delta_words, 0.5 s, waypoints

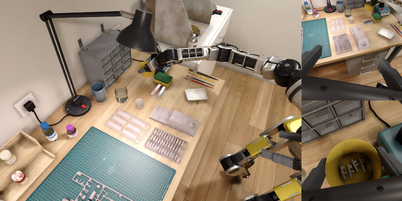R -20 714 856, -56 69 45, 63 1 78, 92. L 355 497 269, -62 50 60, 76 21 61, 110. Camera 819, 1 76 65, 100 -1 0

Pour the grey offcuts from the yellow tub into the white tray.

R right 97 up 1 near 48 tipnear 7 cw 11 tipright 3 close 5 L right 0
